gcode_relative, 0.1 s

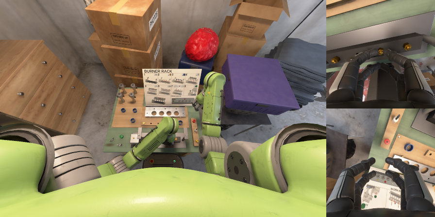R 455 -247 154, 0 0 -100, -35 94 0, 22, tips 19 -19 146, 18 19 147, -18 19 147, -18 -19 146. L 245 -24 51, -10 3 -99, -24 -97 0, 9, tips 20 12 146, 18 -13 146, -18 -5 144, -18 5 144. Base. Head 0 62. Camera 96 -1 805, 47 0 -88, 0 -100 0

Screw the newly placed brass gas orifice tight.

T1 G91 G1 X0.0 Y0.0 Z0.0 A0.0 B0.0 C0.0 S21.8
T2 G91 G1 X0.3 Y0.6 Z0.0 A0.0 B0.0 C-2.1 S0.0
